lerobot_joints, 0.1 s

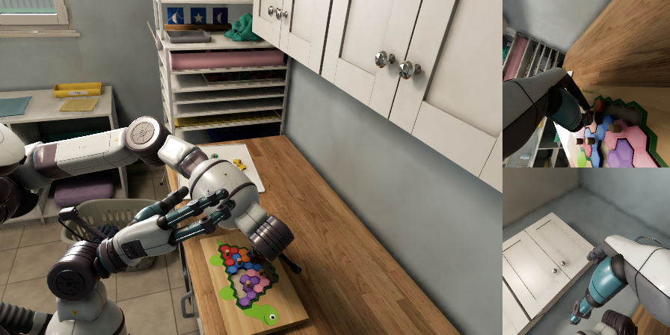R joints 75 26 4 141 13 -65 95, 666 -255 411, 78 60 19, 49 -77 42, 119, tips 21 -14 152, 30 130 154, 6 130 155. L joints 145 -7 -120 57 93 -115 99, 824 -50 47, -37 32 -87, -54 -84 -8, 0, tips 21 -44 153, 24 -73 154, 9 -55 79. Torso joints 292. Camera 653 -772 803, 17 83 -53, 98 -17 5
{"right_j1.pos": 74.7, "right_j2.pos": 25.7, "right_j3.pos": 4.2, "right_j4.pos": 140.7, "right_j5.pos": 12.9, "right_j6.pos": -64.8, "right_j7.pos": 95.2, "right_grip.pos": 100, "right_thumb_x.pos": 21.3, "right_thumb_y.pos": -13.6, "right_thumb_z.pos": 151.9, "right_index_x.pos": 29.9, "right_index_y.pos": 129.6, "right_index_z.pos": 153.6, "right_middle_x.pos": 5.7, "right_middle_y.pos": 130.3, "right_middle_z.pos": 154.5, "left_j1.pos": 145.1, "left_j2.pos": -6.7, "left_j3.pos": -119.9, "left_j4.pos": 56.8, "left_j5.pos": 93.3, "left_j6.pos": -115.0, "left_j7.pos": 99.3, "left_grip.pos": 0, "left_thumb_x.pos": 21.2, "left_thumb_y.pos": -44.3, "left_thumb_z.pos": 152.7, "left_index_x.pos": 24.2, "left_index_y.pos": -72.9, "left_index_z.pos": 154.4, "left_middle_x.pos": 8.8, "left_middle_y.pos": -55.5, "left_middle_z.pos": 78.6, "t1.pos": 291.6}

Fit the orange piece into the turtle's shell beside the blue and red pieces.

{"right_j1.pos": 74.7, "right_j2.pos": 25.7, "right_j3.pos": 4.2, "right_j4.pos": 140.7, "right_j5.pos": 12.8, "right_j6.pos": -64.8, "right_j7.pos": 95.2, "right_grip.pos": 100, "right_thumb_x.pos": 21.2, "right_thumb_y.pos": -13.5, "right_thumb_z.pos": 151.9, "right_index_x.pos": 30.0, "right_index_y.pos": 129.5, "right_index_z.pos": 153.6, "right_middle_x.pos": 5.7, "right_middle_y.pos": 130.2, "right_middle_z.pos": 154.5, "left_j1.pos": 145.1, "left_j2.pos": -6.7, "left_j3.pos": -119.9, "left_j4.pos": 56.8, "left_j5.pos": 93.3, "left_j6.pos": -115.0, "left_j7.pos": 99.3, "left_grip.pos": 0, "left_thumb_x.pos": 21.1, "left_thumb_y.pos": -43.5, "left_thumb_z.pos": 152.7, "left_index_x.pos": 24.1, "left_index_y.pos": -73.7, "left_index_z.pos": 154.3, "left_middle_x.pos": 8.8, "left_middle_y.pos": -55.5, "left_middle_z.pos": 78.4, "t1.pos": 291.6}
